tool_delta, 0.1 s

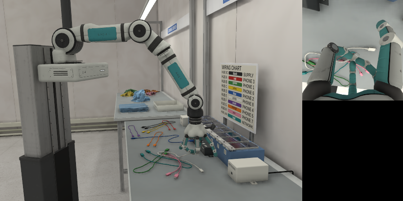R 201 452 1182, 1 100 1, -56 1 -83, 14, tips 0 -13 132, 89 -29 145, 8 14 133, -9 13 130, -95 -31 143. Base. Camera 1366, 0 16 99, 100 3 0

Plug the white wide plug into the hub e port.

R487484500500500474486t500503498i501500500m499494496r499501501l496499496 B500500500
